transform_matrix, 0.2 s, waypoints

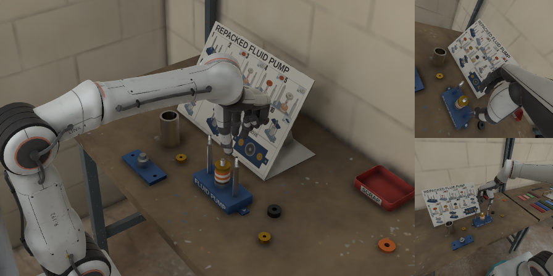R 525 115 190, 2 0 -100, 82 57 2, 53, tips 21 29 177, 34 103 178, 9 103 178, -14 57 94, -30 55 85. Base. Camera -153 -884 1104, 41 68 -60, 86 -52 0
matrix: -0.574 0.819 0.023 0.525 0.819 0.574 0.000 0.115 -0.013 0.019 -1.000 0.190; gripper: 0.053; thumb: 0.021 0.029 0.177; index: 0.034 0.103 0.178; middle: 0.009 0.103 0.178; ring: -0.014 0.057 0.094; little: -0.030 0.055 0.085
base: 0.000 0.000 0.000

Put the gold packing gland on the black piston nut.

matrix: -0.615 0.788 0.020 0.511 0.788 0.615 0.017 0.141 0.001 0.027 -1.000 0.166; gripper: 0.052; index: 0.034 0.103 0.179; little: -0.030 0.055 0.084
